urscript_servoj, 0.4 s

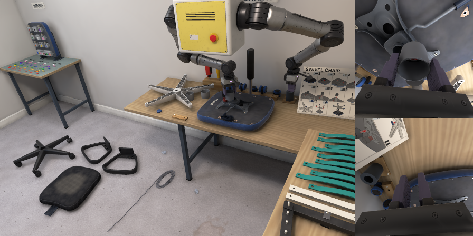R joints 59 54 -110 97 61 -51 -33, 396 -330 817, -1 0 -100, -100 -2 1, 18. L joints 37 21 -99 110 33 -84 -39, 232 17 819, 0 0 -100, -70 71 0, 55. Torso joints 485. Base. Camera -1225 -672 1640, 67 53 -52, 55 -82 -14
servoj([1.0383, 0.9390, -1.9190, 1.6976, 1.0562, -0.8874, -0.5830]) # right
rq_move(207) # right
servoj([0.6452, 0.3611, -1.7345, 1.9166, 0.5841, -1.4673, -0.6739]) # left
rq_move(107) # left
set_torso([0.485])
set_base([0.000, 0.000, 0.0000])

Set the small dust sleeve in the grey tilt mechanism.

servoj([1.0375, 0.9386, -1.9192, 1.6987, 1.0550, -0.8873, -0.5812]) # right
servoj([0.6705, 0.3132, -1.7061, 1.8161, 0.6304, -1.4361, -0.7278]) # left
rq_move(120) # left
set_base([0.000, 0.000, -0.0001])
